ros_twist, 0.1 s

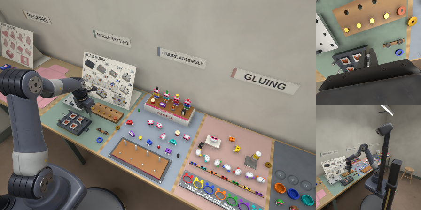R 500 154 901, 0 -1 -100, -3 -100 1, 11. Base. Camera 48 -525 1736, 61 29 -74, 43 -90 0

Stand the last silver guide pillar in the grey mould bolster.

twist: {linear: {x: -0.075, y: 0.060, z: -0.057}, angular: {x: 0.00, y: 0.00, z: 0.00}}
gripper: {position: 0.000}
cmd_vel: {linear: {x: 0.000, y: 0.000}, angular: {z: 0.00}}
